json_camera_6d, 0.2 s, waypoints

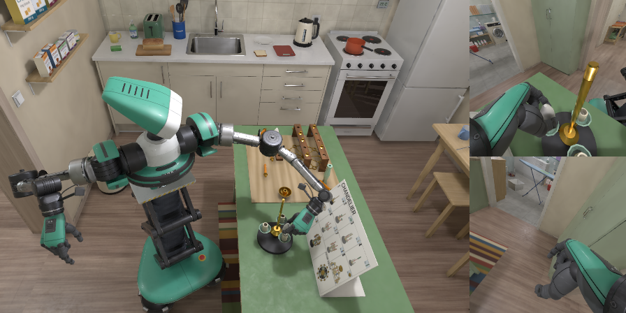R -506 296 978, 21 71 67, 2 68 -73, 42, tips 15 8 124, 15 86 125, 6 44 75, -10 40 66, -21 39 59. L 220 310 1329, -50 48 72, 41 -60 69, 12, tips 19 -28 124, 16 -65 125, 7 -45 63, -10 -42 56, -22 -42 51. Base. Camera 1278, 4 -73 -68
{"right": {"position": [-0.506, 0.296, 0.978], "rotation": [0.977, -0.172, -0.129, 0.024, 0.684, -0.729], "gripper": 0.042, "thumb": [0.015, 0.008, 0.124], "index": [0.015, 0.086, 0.125], "middle": [0.006, 0.044, 0.075], "ring": [-0.010, 0.040, 0.066], "little": [-0.021, 0.039, 0.059]}, "left": {"position": [0.220, 0.310, 1.329], "rotation": [-0.764, -0.637, -0.104, 0.408, -0.602, 0.686], "gripper": 0.012, "thumb": [0.019, -0.028, 0.124], "index": [0.016, -0.065, 0.125], "middle": [0.007, -0.045, 0.063], "ring": [-0.010, -0.042, 0.056], "little": [-0.022, -0.042, 0.051]}, "base": [0.000, 0.000, 0.000]}

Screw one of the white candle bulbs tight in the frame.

{"right": {"position": [-0.504, 0.296, 0.978], "rotation": [0.977, -0.171, -0.128, 0.024, 0.685, -0.728], "gripper": 0.042, "thumb": [0.015, 0.008, 0.125], "index": [0.015, 0.086, 0.125], "middle": [0.006, 0.044, 0.075], "ring": [-0.010, 0.040, 0.066], "little": [-0.021, 0.039, 0.059]}, "left": {"position": [0.224, 0.309, 1.330], "rotation": [-0.731, -0.681, -0.051, 0.494, -0.579, 0.648], "gripper": 0.000, "thumb": [0.016, -0.056, 0.114], "index": [0.020, -0.037, 0.114], "middle": [0.007, -0.045, 0.063], "ring": [-0.010, -0.044, 0.055], "little": [-0.022, -0.041, 0.052]}, "base": [0.000, 0.000, 0.000]}
